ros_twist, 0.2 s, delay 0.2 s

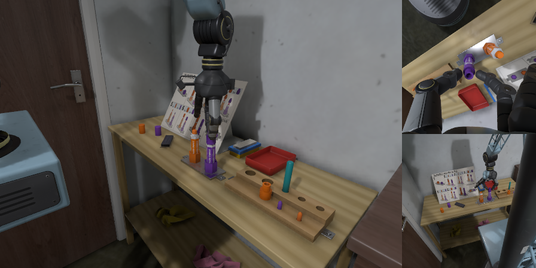R 583 -11 951, 0 -1 -100, 58 82 0, 29, tips 0 -27 175, 30 124 157, 0 25 178, -30 125 157. Camera 134 -455 1179, 63 69 -36, 74 -67 1

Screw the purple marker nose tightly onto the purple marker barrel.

twist: {linear: {x: -0.004, y: -0.001, z: 0.002}, angular: {x: 0.00, y: 0.00, z: 1.83}}
gripper: {position: 0.029}
thumb: {thumb_x: 0.000, thumb_y: 0.000, thumb_z: 0.000}
index: {index_x: 0.000, index_y: 0.000, index_z: 0.000}
middle: {middle_x: 0.000, middle_y: 0.000, middle_z: 0.000}
ring: {ring_x: 0.000, ring_y: 0.000, ring_z: 0.000}
